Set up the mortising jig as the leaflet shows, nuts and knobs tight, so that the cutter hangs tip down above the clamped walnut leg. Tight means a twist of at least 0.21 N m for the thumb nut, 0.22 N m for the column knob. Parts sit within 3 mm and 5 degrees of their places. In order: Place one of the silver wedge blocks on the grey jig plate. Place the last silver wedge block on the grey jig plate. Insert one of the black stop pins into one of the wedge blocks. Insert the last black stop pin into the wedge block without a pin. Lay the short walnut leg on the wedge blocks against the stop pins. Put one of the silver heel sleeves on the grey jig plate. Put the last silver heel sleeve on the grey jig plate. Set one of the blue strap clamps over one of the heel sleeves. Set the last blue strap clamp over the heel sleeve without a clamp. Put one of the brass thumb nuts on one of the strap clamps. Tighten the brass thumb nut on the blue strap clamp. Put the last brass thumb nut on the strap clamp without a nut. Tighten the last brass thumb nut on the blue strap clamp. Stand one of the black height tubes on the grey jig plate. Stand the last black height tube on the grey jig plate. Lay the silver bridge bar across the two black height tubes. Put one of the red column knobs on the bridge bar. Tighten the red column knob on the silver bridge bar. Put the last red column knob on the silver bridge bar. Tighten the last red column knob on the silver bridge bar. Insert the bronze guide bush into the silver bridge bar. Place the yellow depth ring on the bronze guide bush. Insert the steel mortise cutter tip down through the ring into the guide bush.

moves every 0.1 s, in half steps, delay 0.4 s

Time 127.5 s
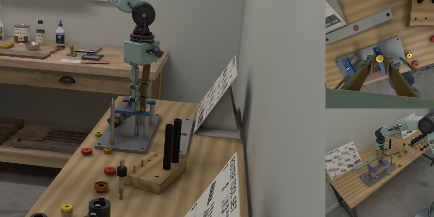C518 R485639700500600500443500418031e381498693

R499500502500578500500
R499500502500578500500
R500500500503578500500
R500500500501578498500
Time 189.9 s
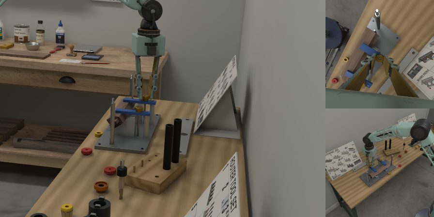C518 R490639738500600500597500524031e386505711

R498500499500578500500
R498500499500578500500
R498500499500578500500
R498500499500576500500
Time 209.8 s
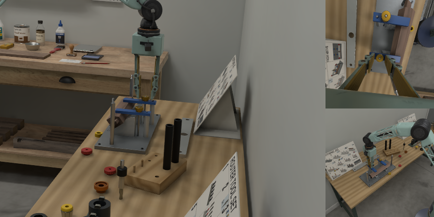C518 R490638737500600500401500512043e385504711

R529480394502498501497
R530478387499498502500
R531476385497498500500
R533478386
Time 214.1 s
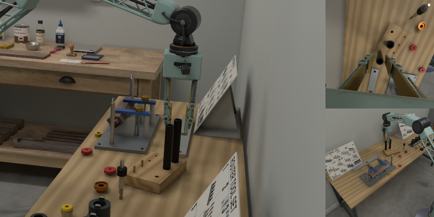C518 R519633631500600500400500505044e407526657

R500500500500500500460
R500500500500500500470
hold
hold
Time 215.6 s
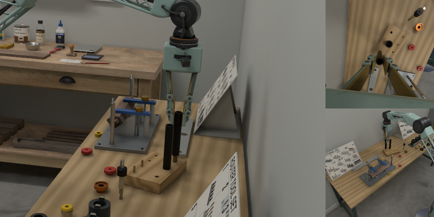C518 R519626631500600500400500505025e405524657

R416446565
R412450567
R412450567
R412450567
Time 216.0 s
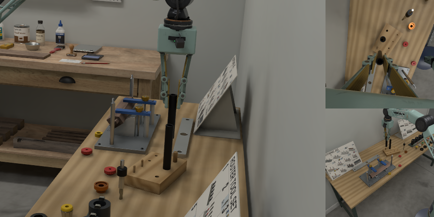C518 R512613636501600500400501505025e397515661

R414450568
R415450567502500504500
R416452565
R424456559
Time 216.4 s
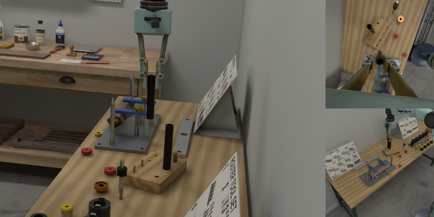C518 R493602651502600499400502505025e377496670

R436464551
R452478538
R464490527
R481510516503500503500
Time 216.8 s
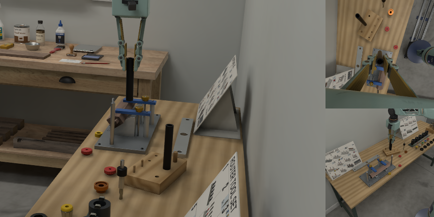C518 R474591666503600499400503505025e357483678

R493526505
R500526500
R501514498
hold
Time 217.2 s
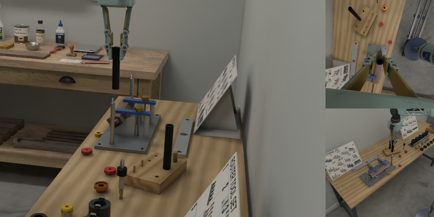C518 R464586674502600499400502505025e346478682

R500502500
hold
hold
R500510500
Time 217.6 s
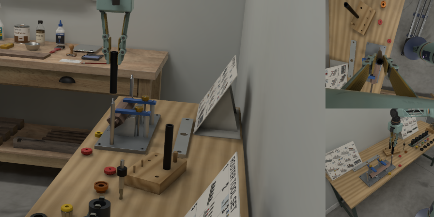C518 R462590675501600500400501505025e347478682

R500520500
R500530500
R500530500
R501528498
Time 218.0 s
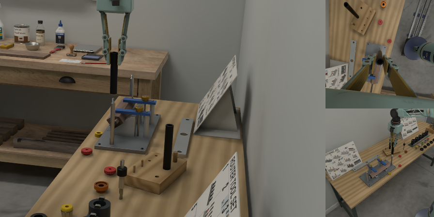C518 R462591675501600500400501505025e346478682

R500522500
R500516500
R500512500
hold
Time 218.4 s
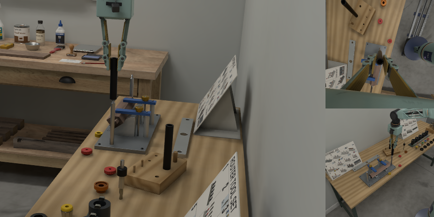C518 R462596675501600500400501505025e348479682

hold
hold
R500512500
R500528500
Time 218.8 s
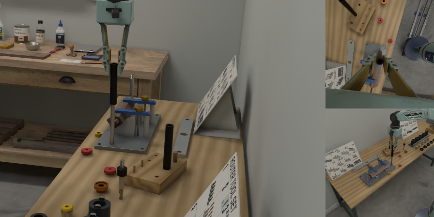C518 R462601675501600500400501505025e349480682

R500552500
R500570500
R500584500
R500586500
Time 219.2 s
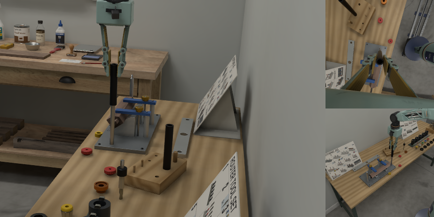C518 R462602675501600500400501505025e349480682

R500584500
R500580500
R499566502
R500552500
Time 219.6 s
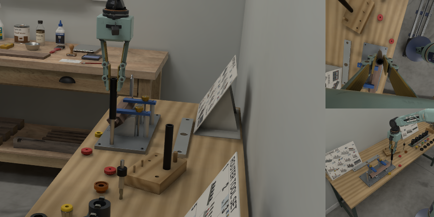C518 R462614675500600500400500505025e355482681

R498532499
R500520500
R500510500
hold
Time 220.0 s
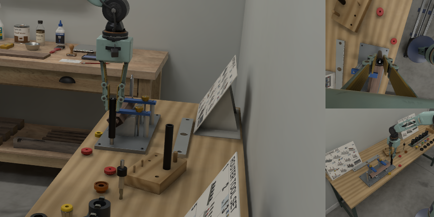C518 R462635675500600500400500505025e363486681

hold
R500502500500500500514
R500502500500500500513
hold
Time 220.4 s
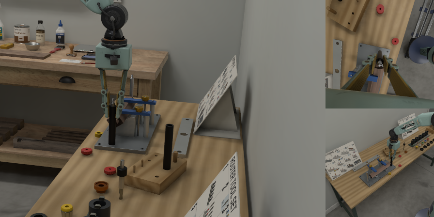C518 R462640675501600500400501505025e365487681

hold
hold
hold
R500494500
R500484500
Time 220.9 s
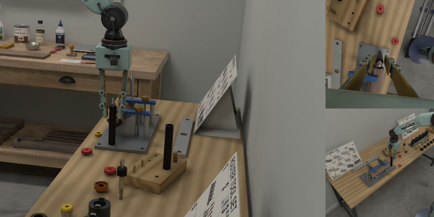C518 R462640675501600500400501505038e365487681

R500462500
R500436500
R505418494
R515412482
R534428460500498503506
R553452437500496503500
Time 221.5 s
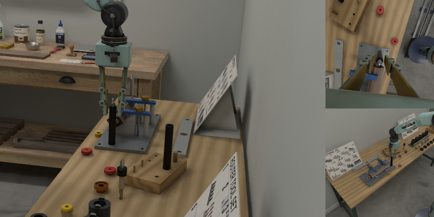C518 R462637675501600500400501505038e363486681

R571478419500494503500
R577490408499494502500
R580494405498494499500
R580494405498494499500
